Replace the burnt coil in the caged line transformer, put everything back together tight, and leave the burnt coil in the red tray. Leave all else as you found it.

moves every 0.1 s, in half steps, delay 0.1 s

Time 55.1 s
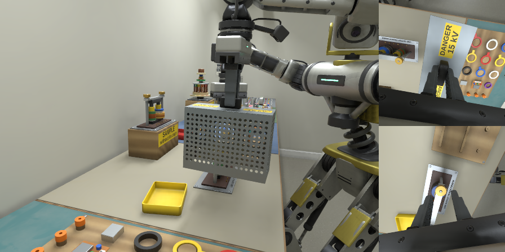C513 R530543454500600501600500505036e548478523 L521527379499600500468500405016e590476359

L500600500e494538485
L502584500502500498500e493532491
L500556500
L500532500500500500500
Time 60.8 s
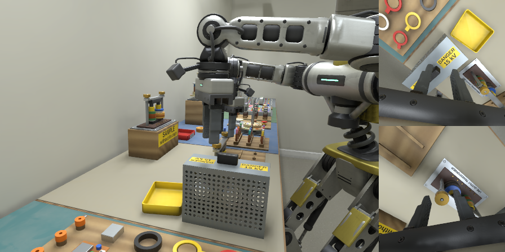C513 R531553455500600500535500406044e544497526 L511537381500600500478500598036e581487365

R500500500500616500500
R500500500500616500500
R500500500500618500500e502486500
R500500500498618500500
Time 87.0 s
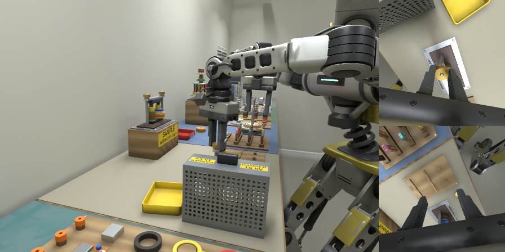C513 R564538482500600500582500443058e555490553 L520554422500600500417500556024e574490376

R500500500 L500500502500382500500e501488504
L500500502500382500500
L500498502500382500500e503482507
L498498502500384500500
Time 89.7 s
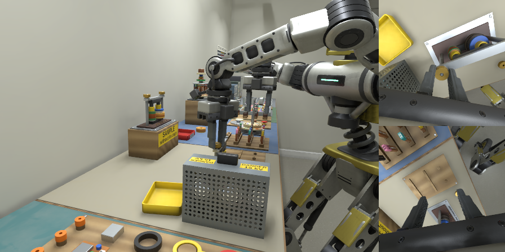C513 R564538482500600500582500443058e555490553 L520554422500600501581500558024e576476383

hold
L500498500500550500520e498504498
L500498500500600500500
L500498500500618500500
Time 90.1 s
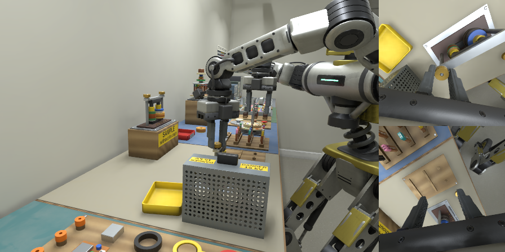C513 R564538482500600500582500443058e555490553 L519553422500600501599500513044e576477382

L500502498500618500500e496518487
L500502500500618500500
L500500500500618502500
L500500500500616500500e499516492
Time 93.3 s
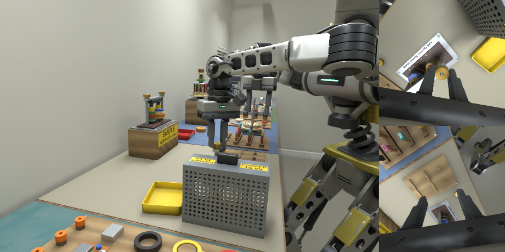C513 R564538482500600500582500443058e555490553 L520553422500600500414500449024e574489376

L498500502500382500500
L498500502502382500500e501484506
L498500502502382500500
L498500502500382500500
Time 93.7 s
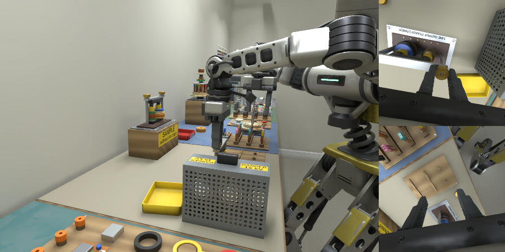C513 R564538482500600500582500443058e555490553 L520553422500600500486500401024e575486377

L498500502500382500500e503484509
L498500502500382500500
L498500500500382500500e503482509
L498500500500382500500
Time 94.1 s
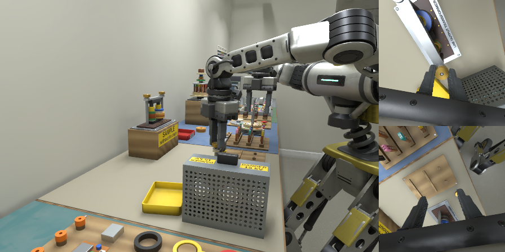C513 R564538482500600500582500443058e555490553 L520553422500600500569500428024e575482379

L498500500500382500500e502480512
L498500500500382500500
L498500500500382500500
L498500500500382500500e504480515
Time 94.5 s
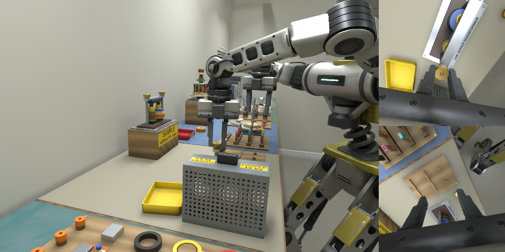C513 R564538482500600500582500443058e555490553 L520553422500600501600500509024e576478381

L498500500500392500500
L498500500500432500500
hold
hold
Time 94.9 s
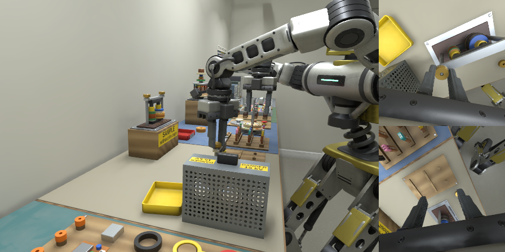C513 R564538482500600500582500443058e555490553 L520553422500600500581500558024e576476383

hold
L500500500500550500520
L500500500500600500500e496514489
L500502500500616500500
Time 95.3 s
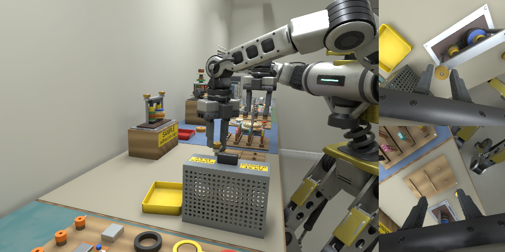C513 R564538482500600500582500443058e555490553 L519553422500600501597500525044e576477382

L500500500500618500500
L500502500500618500500e498518489
L500500498500618500500
L500500500500618500500
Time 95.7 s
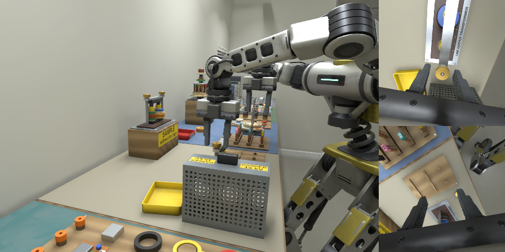C513 R564538482500600500582500443058e555490553 L519553422500600500579500439044e575482379

L500500500500618500500e499514494
L500500500500616502500
L500498500500616502500
L500500500500618500500e497514495
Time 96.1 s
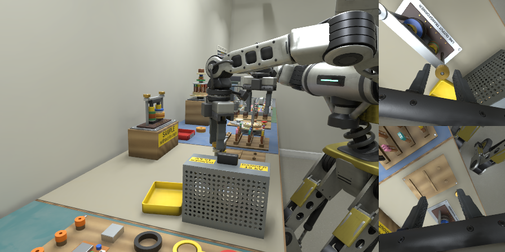C513 R564538482500600500582500443058e555490553 L519553422500600501491501400044e575486377

L500502500498618500500
L500500502500618500500
L500500500500618500500e499512496
L500500498500616500500
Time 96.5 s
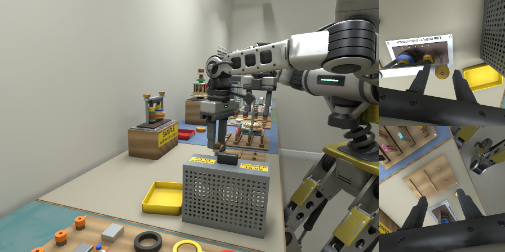C513 R564538482500600500582500443058e555490553 L519553422500600500416500445044e574489376

L500500500500616500500e498508498
L500502500500618500500
L500500500500618502500
L500500500500618502500e501508496
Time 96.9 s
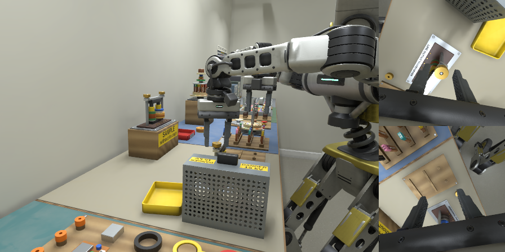C513 R564538482500600500582500443058e555490553 L519553422500600501405500531044e574492375

L500500500500618500500
L500500500498618500500
L500500500500616500500e498508500
L500500500500616500500
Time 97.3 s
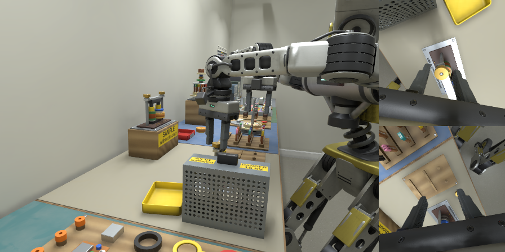C513 R564538482500600500582500443058e555490553 L519553422500600500465500594044e574493375

L500500500500602502460e500502498
L500500500500518500460
L500500500500428500460
L500498502500390500490e502490502
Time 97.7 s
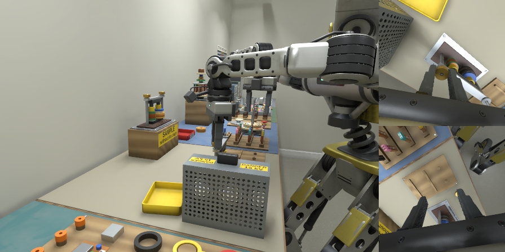C513 R564538482500600500582500443058e555490553 L519553422500600500469500595025e574494375

L500498502500384500490
L500498502500382500490
L500498502500382500500e502488502
L500498502500382500500
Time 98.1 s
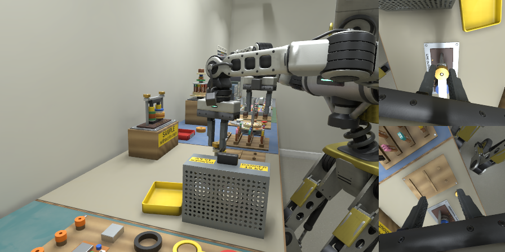C513 R564538482500600500582500443058e555490553 L520553422500600500403500525025e574492375

L500498502500382500500e501486504
L500498502500382500500
L498498502500382500500e501486506
L498498502502384500500
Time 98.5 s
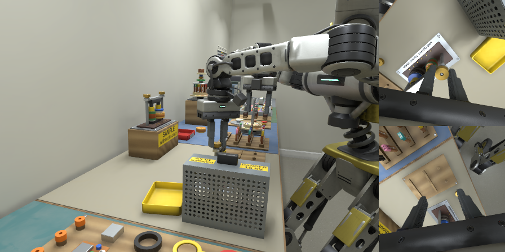C513 R564538482500600500582500443058e555490553 L520553422500600500420500439025e574489376

L498498502500384500500e503486505
L498498502500382500500
L498498502500382500500e501484508
L498498502500382502500
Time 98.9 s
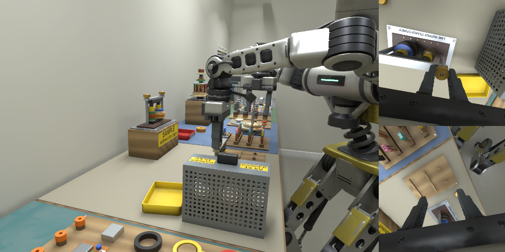C513 R564538482500600500582500443058e555490553 L520553422501600500497500400025e575486377

L498498502500382502500e503482507
L498498502500382500500
L498498500500382500500e503482509
L498498500500382502500
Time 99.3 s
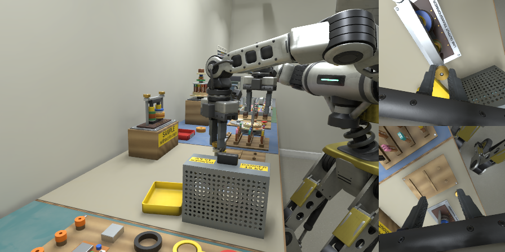C513 R564538482500600500582500443058e555490553 L520553422501600500569500428025e575482379

L498498500500382502500e502480511
L498498500500382500500
L498498500500382500500e504480513
L498498500500382500500
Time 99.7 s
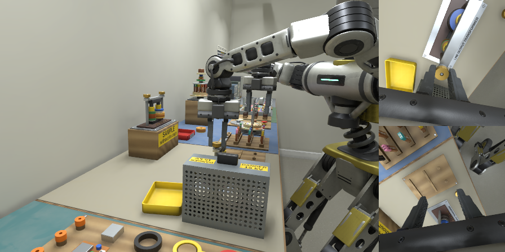C513 R564538482500600500582500443058e555490553 L520553422500600500598500520025e576478381

L498498500500392500500
L498498500500432500500e502486511
hold
hold
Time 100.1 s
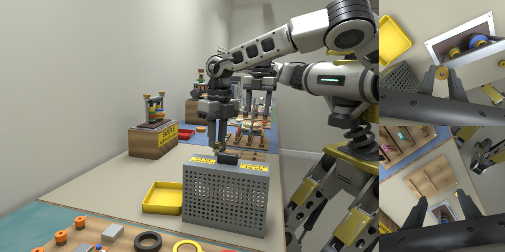C513 R564538482500600500582500443058e555490553 L520553422500600500581500558025e576476383

hold
L500498500500550500520
L500498500500600500500
L500500500500618500500e496518489
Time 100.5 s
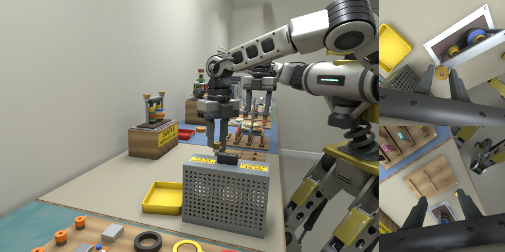C513 R564538482500600500582500443058e555490553 L519553422500600500599500514045e576478381

L500502500500618500500
L500500500500618500500
L500500498500618500500e498516489
L502502500500616500500
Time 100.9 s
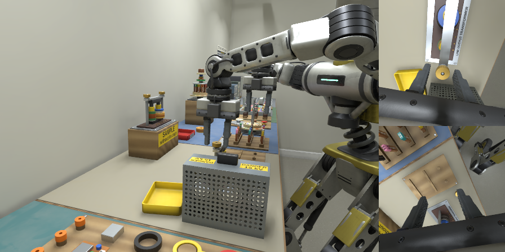C513 R564538482500600500582500443058e555490553 L519553422500600500572500431045e575482379

L502502500500616500500
L500500500500618500500e499514494
L498500500500618500500
L500500502500618502500
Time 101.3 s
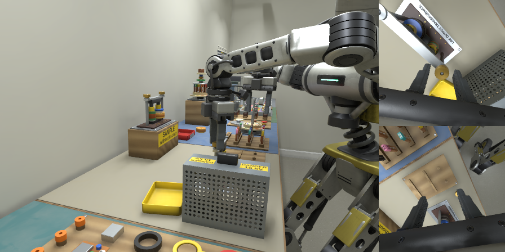C513 R564538482500600500582500443058e555490553 L519553422500600501502501400045e575486377

L500500500500618500500e499510496
L500500500498618500500
L500500500500616502500
L500500500500616500500e499514496
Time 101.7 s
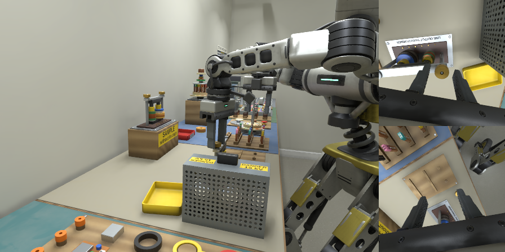C513 R564538482500600500582500443058e555490553 L519553422500600500423500436045e574489376

L500500500500618500500
L500500500500618500500e498510498
L500500498500618500500
L500500500500618500500e500506498
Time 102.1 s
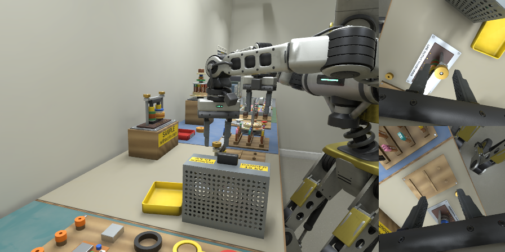C513 R564538482500600500582500443058e555490553 L519553422500600501405500532045e574491375

L500500500500616502500
L500500500500616502500
L500500500500618500500e498508500
L500500500500618500500
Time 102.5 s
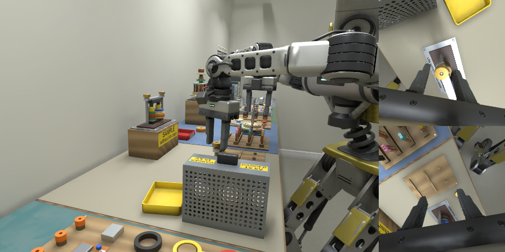C513 R564538482500600500582500443058e555490553 L519553422500600500465500594045e574493375

L500500502500602500460
L500502500500518500460e500498502
L500500500500428500464
L500500502500390500500
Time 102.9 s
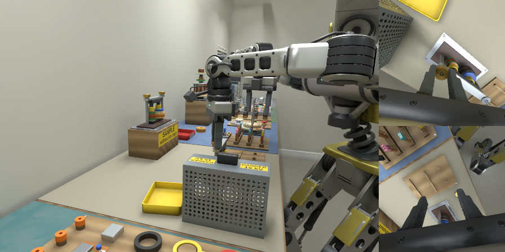C513 R564538482500600500582500443058e555490553 L519553422500600500459500591024e574494375

L500500502500384500500e502488502
L500498502500382500500
L500498502500382500500
L500498502500382500500e502488502
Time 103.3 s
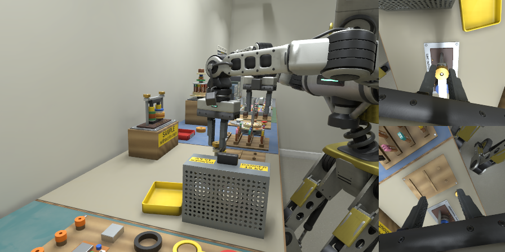C513 R564538482500600500582500443058e555490553 L520553422500600500407500536023e574492375

L500498502500382500500
L498498502500382500500e501488504
L498498502500382500500
L498498502500382500500e501486506
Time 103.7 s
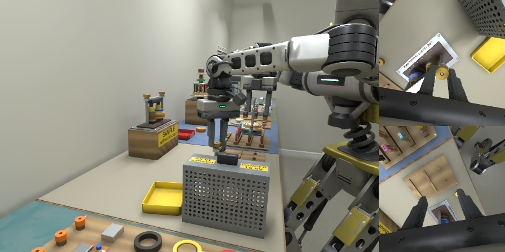C513 R564538482500600500582500443058e555490553 L520553422500600500414500449023e574489376

L498498502500382500500
L498498502500382500500e503484505
L498498502500382502500
L498498502500384502500e503482507
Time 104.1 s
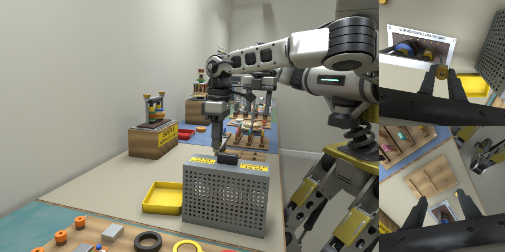C513 R564538482500600500582500443058e555490553 L520553422500600500487500401023e575486377

L498498502500384500500
L498498502500382500500e503484507
L498498502500382502500
L498498500500382502500e503482509
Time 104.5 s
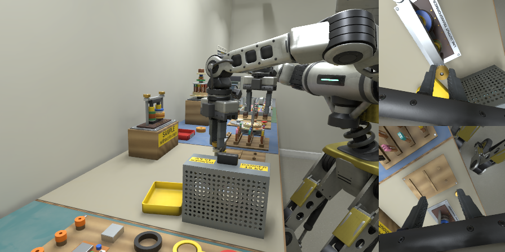C513 R564538482500600500582500443058e555490553 L520553422500600500577500436023e575483379

L498498500500382500500
L498498500500382500500e504480511
L498498500500382502500
L498498500500382500500e504478515
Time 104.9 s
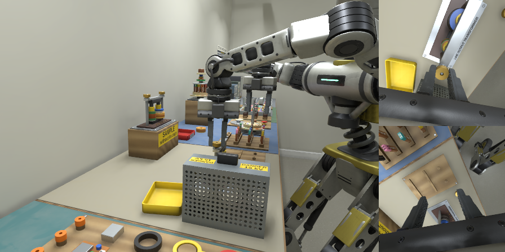C513 R564538482500600500582500443058e555490553 L520553422500600500600500509023e576479381

L498498500500390500500
L498498500500432502500
hold
L498498500500496500500
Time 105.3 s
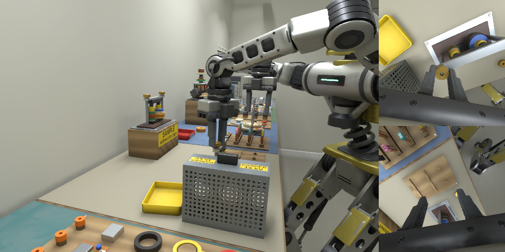C513 R564538482500600500582500443058e555490553 L520553422500600500582500558023e576476383

hold
hold
L500500500500552502521
L500500500500602502500e498512489
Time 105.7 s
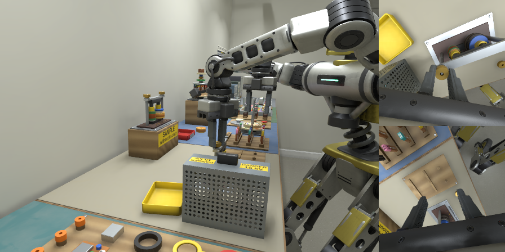C513 R564538482500600500582500443058e555490553 L520553422500600500594500535043e576477382

L500500500500618500500
L500500500500618500500
L500502500500616500500e498518489
L500500500500616500500
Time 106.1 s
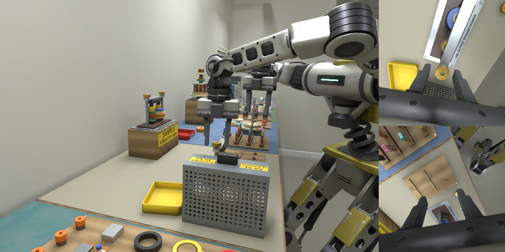C513 R564538482500600500582500443058e555490553 L519553422500600501591500459044e575481379

L500500500498618500500
L500500500500618500500e497514493
L500500500500618500500
L500500500500618500500
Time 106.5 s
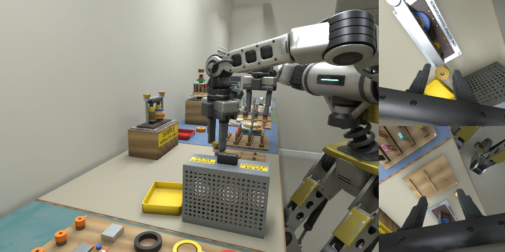C513 R564538482500600500582500443058e555490553 L519553422500600500513500401044e575485378

L500502500500616500500e499514496
L500500500500616500500
L500500500500618500500e499512496
L500500500500618500500
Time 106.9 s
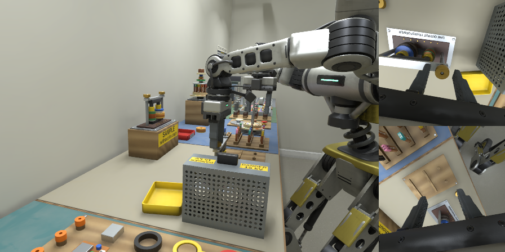C513 R564538482500600500582500443058e555490553 L519553422500600500439500421044e574488377

L500500500500618502500e499510496
L500500500500618502500
L500500500500616500500e498508500
L500500500500616500500
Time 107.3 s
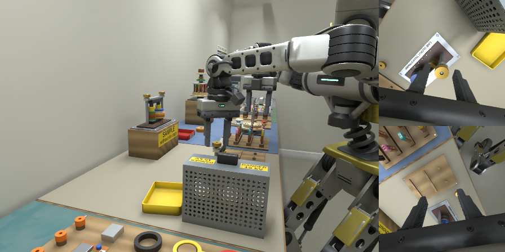C513 R564538482500600500582500443058e555490553 L519553422500600500400500509044e574490376

L500500500500618500500
L500500500500618500500e498508500
L500500500500618502500
L500500502500618502500
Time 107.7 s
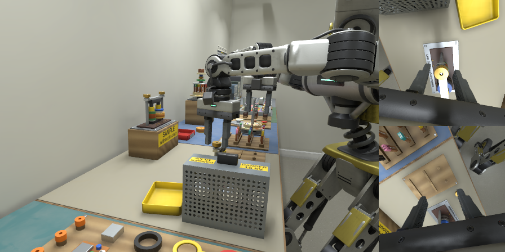C513 R564538482500600500582500443058e555490553 L519553422500600500436500577044e574493375

L500502500500618500500e500506498
L500500500500600500460
L500498500500518500460
L500500500500430500460
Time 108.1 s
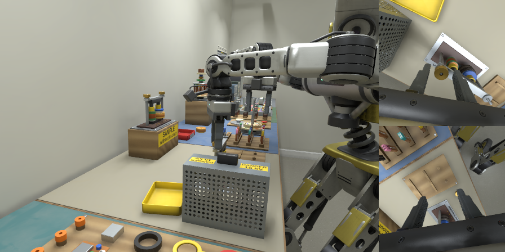C513 R564538482500600500582500443058e555490553 L519553422500600500480500598025e574494375

L500500502500390500490e502490502
L500500502500382500490
L500500502500382500490e502488502
L500500502500382500500
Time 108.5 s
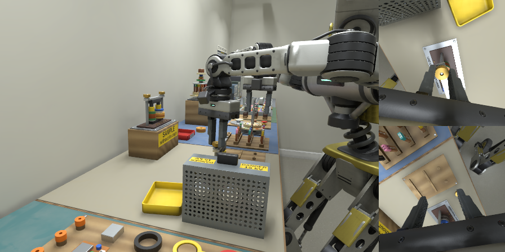C513 R564538482500600500582500443058e555490553 L520553422500600500411500546025e574492375

L500500502500382500500e501486504
L500500502500382500500
L500500502500382500500
L498500502500382500500e501490504
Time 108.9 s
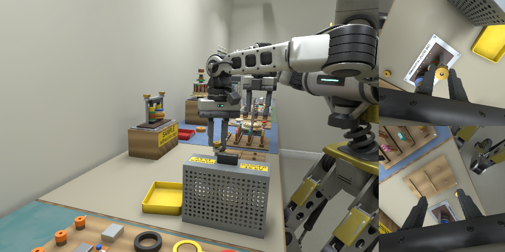C513 R564538482500600500582500443058e555490553 L520553422500600500405500469025e574490376

L498502502502384500500
L498502502502382500500e501486504
R498500500 L498502502500382500500
L498502502500382500500
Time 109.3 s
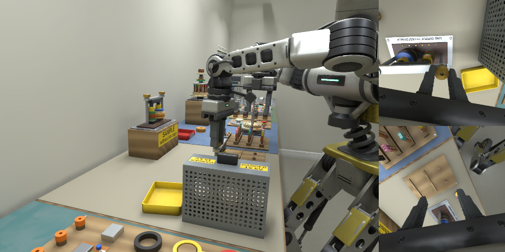C513 R564538482500600500582500443058e555490553 L520553422500600500465500406025e575487377

L498502502502382500500e501486506
L498502502502382500500
L498502502500382500500
L498502502500382500500e503484509
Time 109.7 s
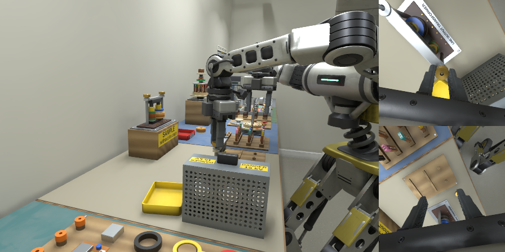C513 R564538482500600500582500443058e555490553 L520553422500600500552500414025e575484378

L498502500502384500500
L498502500500384500500e502482511
L498502500500382500500
L498502500500382500500e504480513
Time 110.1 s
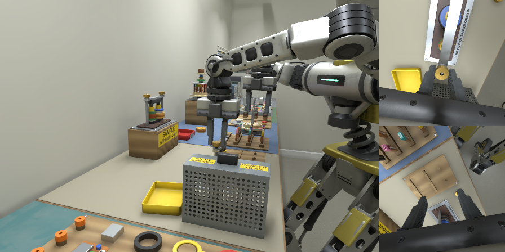C513 R564538482500600500582500443058e555490553 L520553422500600500600500498025e575480380

L498502500500382500500
L500502500500390500500
L500502500500432502500
hold
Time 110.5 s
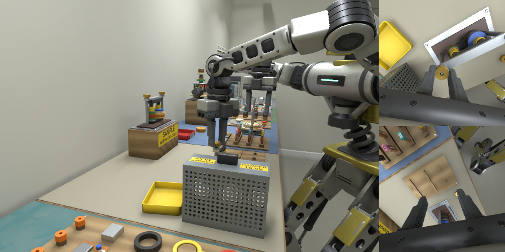C513 R564538482500600500582500443058e555490553 L519553422499600500582500558025e576477382

hold
L500502500500500498500
hold
L500502500500500500500
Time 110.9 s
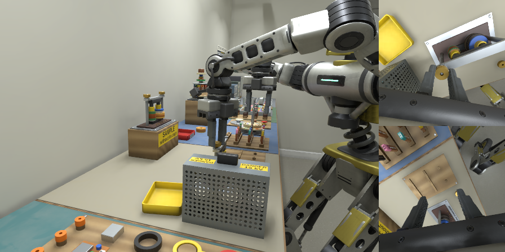C513 R564538482500600500582500443058e555490553 L519553422500600500581500558025e576477383

hold
L500498498
L500494498
hold
L500496500
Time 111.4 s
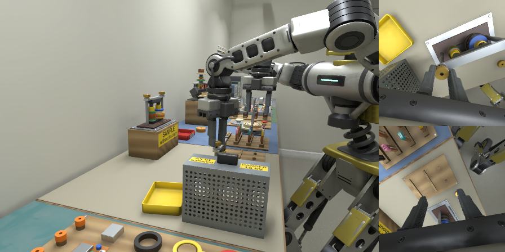C513 R564538482500600500582500443058e555490553 L520552422500600500581500558025e576477382

hold
hold
L500470500500502500500e508482503
L505446495500510500500
L530474477500542500500
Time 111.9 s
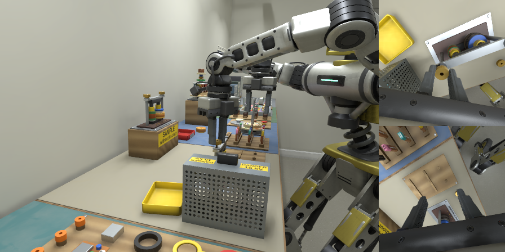C513 R564538482500600500582500443058e555490553 L520547422500600500582500557025e578473382

L554524456500576500500
L563564448500592500500e529520426
L565588448500596500500e526532431
L565598448500598500500e525542435
